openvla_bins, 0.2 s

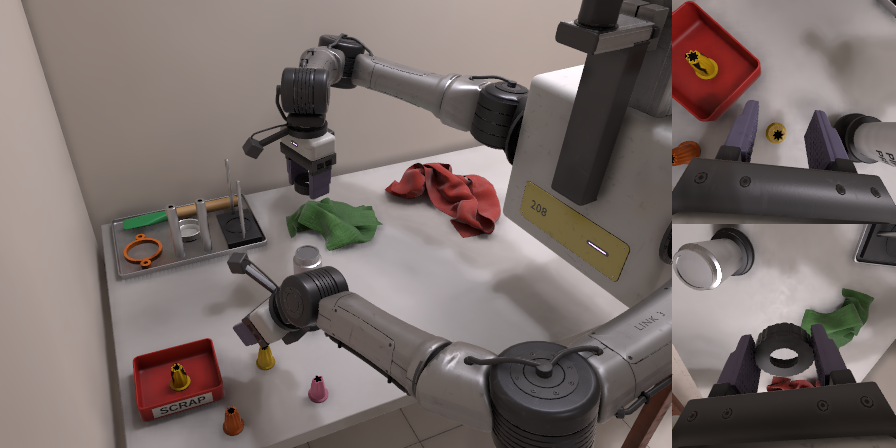R -49 -75 989, 0 81 58, -63 -46 63, 53. L -127 160 890, -56 35 75, 59 -47 66, 50. Base. Camera 742, 1 -81 -58

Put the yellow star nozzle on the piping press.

128 128 128 128 128 128 114 129 137 133 128 128 128 135 128 128 128
